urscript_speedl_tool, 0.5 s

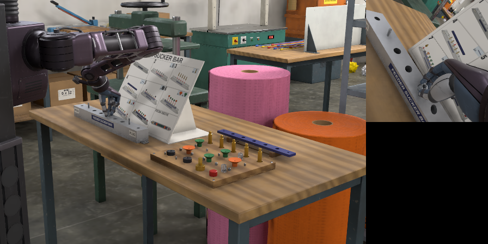R -273 494 1882, 0 100 0, 50 0 87, 8, tips 13 30 105, 20 51 105, 6 49 106, -8 35 48, -18 35 43. Base. Camera 550, 0 27 96, 100 0 0

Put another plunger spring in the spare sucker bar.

speedl(in_tool([0.000, 0.000, 0.000, 0.00, 0.00, 0.00]), a=5)
rq_move(216)
set_thumb([-0.001, -0.026, 0.005])
set_index([0.003, 0.016, 0.003])
set_middle([0.001, 0.013, 0.005])
set_ring([0.000, 0.000, 0.000])
set_little([0.000, 0.000, 0.000])
set_base([0.000, 0.000, 0.000])
